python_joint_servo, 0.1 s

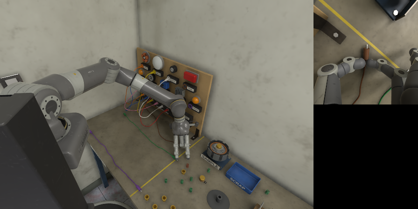R joints 17 96 -62 84 -81 -58 -68, 325 -544 6, -17 -18 -97, -96 26 12, 0, tips 0 -13 157, 30 112 167, 0 11 160, -30 122 159. Torso joints 929. Base. Camera -367 -329 798, 82 -6 -58, -7 -100 0
arm.servo_j([0.301, 1.667, -1.090, 1.469, -1.407, -1.017, -1.194])
arm.gripper.move(0.000)
arm.move_thumb(0.000, -0.013, 0.157)
arm.move_index(0.030, 0.112, 0.167)
arm.move_middle(0.000, 0.011, 0.160)
arm.move_ring(-0.030, 0.122, 0.159)
torso.move(0.929)
base.move(0.000, 0.000, 0.000)

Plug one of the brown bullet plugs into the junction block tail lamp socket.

arm.servo_j([0.300, 1.666, -1.085, 1.476, -1.390, -1.004, -1.212])
arm.move_thumb(0.000, -0.008, 0.154)
arm.move_index(0.030, 0.105, 0.171)
arm.move_middle(0.000, 0.002, 0.156)
arm.move_ring(-0.030, 0.116, 0.164)
